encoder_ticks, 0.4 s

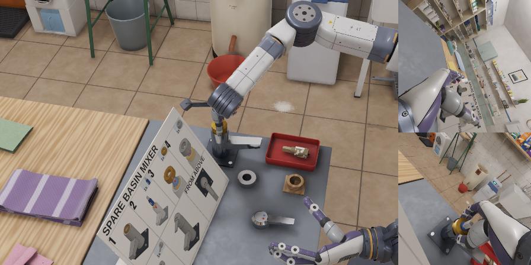R joints 101 28 -109 76 78 -106 139, 625 -259 130, 3 1 -100, -7 -100 -1, 38, tips 16 19 124, 24 72 125, 6 73 125, -10 43 56, -22 42 51. L joints 16 16 10 143 21 -68 109, 521 233 337, 72 -67 15, -69 -70 18, 96, tips 15 12 123, 21 -106 124, 4 -106 125, -13 -107 122, -28 -104 102. Torso joints 648. Camera 685 781 1218, 0 -68 -73, -99 8 -7
3195,2362,812,2911,2934,838,3627,38,16,19,124,24,72,125,6,73,125,-10,43,56,-22,42,51,2228,2233,2156,3681,2291,1272,3290,96,15,12,123,21,-106,124,4,-106,125,-13,-107,122,-28,-104,102,648

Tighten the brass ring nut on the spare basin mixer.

3212,2290,739,2763,3102,799,3795,23,20,52,115,22,57,122,6,55,119,-10,43,56,-21,41,52,2227,2234,2159,3684,2295,1271,3291,96,15,12,123,21,-106,124,4,-106,125,-13,-107,122,-28,-104,102,648
